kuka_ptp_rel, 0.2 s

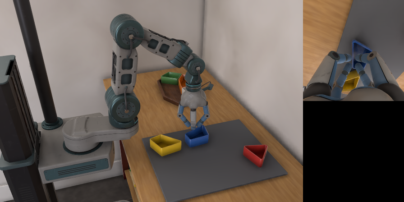R joints 9 -13 1 130 5 48 113, 508 -24 85, 2 -5 -100, -37 -93 4, 21, tips 0 -20 157, 20 0 158, 0 20 157, -20 0 157. Torso joints 532. Base. Camera 108 -991 834, 20 83 -52, 97 -25 -4

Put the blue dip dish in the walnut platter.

PTP_REL {A1 -0.01, A2 0.11, A3 1.16, A4 0.61, A5 -0.14, A6 -1.76, A7 0.09}
